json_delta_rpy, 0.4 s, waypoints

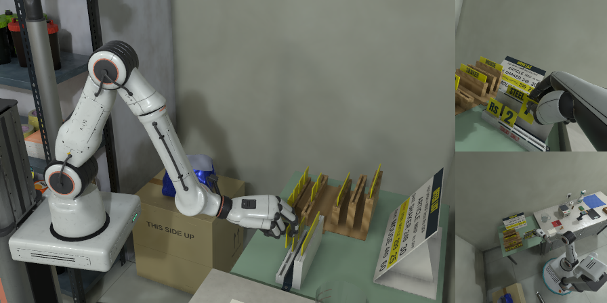R 651 84 978, 51 28 -81, 85 -7 52, 0, tips 28 81 167, 30 101 179, 6 89 181, -14 54 83, -30 54 77. Base. Camera 677 -1061 1849, -15 87 -48, 99 17 1

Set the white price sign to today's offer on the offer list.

{"arm": {"position": {"x": 6.0, "y": -3.3, "z": -37.9}, "rotation": {"roll": -0.2, "pitch": 0.1, "yaw": -0.3}, "thumb": {"thumb_x": 0.0, "thumb_y": 5.0, "thumb_z": -2.4}, "index": {"index_x": -0.1, "index_y": -6.2, "index_z": -1.1}, "middle": {"middle_x": 0.4, "middle_y": -6.6, "middle_z": -2.5}, "ring": {"ring_x": 0.0, "ring_y": -1.4, "ring_z": 1.2}, "little": {"little_x": 0.7, "little_y": -0.2, "little_z": 0.1}}, "base": {"forward": 0.1, "left": 0.0, "turn_left": 0.0}}
